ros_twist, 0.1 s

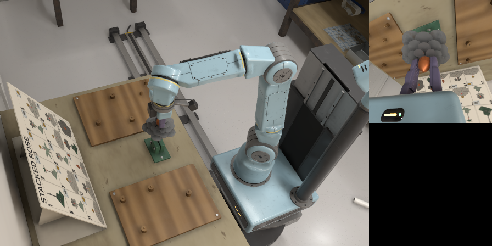R 438 -90 154, -1 1 -100, 10 99 1, 22. Camera 799 595 1166, -34 -52 -79, -90 41 11

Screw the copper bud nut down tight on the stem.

twist: {linear: {x: 0.012, y: -0.009, z: -0.010}, angular: {x: -0.03, y: 0.03, z: -1.85}}
gripper: {position: 0.012}
